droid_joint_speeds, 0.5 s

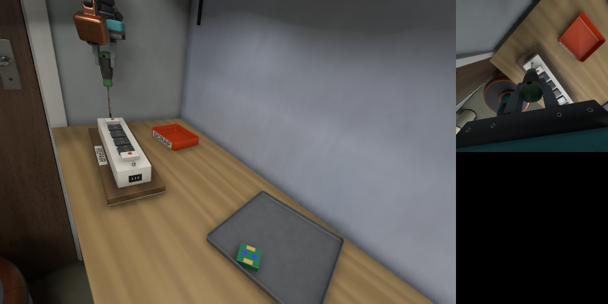R joints -38 -1 89 0 91 141, 525 362 270, 0 0 -100, 97 -23 0, 33. Camera 584 -435 389, 43 78 -45, 90 -39 19

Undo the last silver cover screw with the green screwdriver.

[0.00, 0.01, 0.00, 0.00, 0.01, -1.98, 1.00]
